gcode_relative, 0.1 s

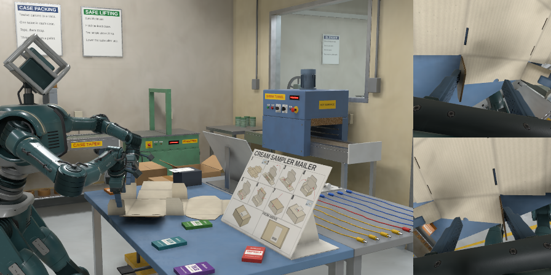R 376 -43 873, 5 46 -89, -9 -88 -46, 75. L 393 162 874, -5 -47 -88, -9 -88 47, 75. Base. Camera 573 -1798 1327, 8 99 -13, 100 -8 -1

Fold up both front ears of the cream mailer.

T1 G91 G1 X0.9 Y8.2 Z-3.9 A0.2 B0.1 C0.0 S61.4
T2 G91 G1 X-0.9 Y-8.4 Z-4.0 A0.1 B0.0 C0.0 S61.1
